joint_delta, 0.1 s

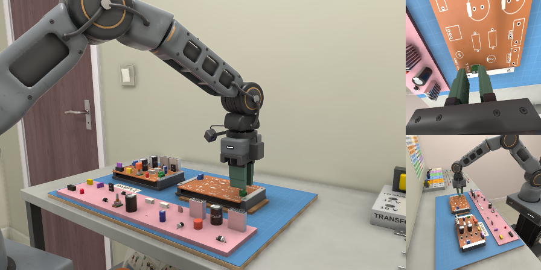R joints 30 39 83 0 58 -109, 521 -262 79, 0 0 -100, 98 -18 0, 19. Torso joints 493. Base. Camera -141 -496 306, 88 44 -17, 44 -90 -1

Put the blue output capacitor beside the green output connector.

R494437600500463506505 B500500500
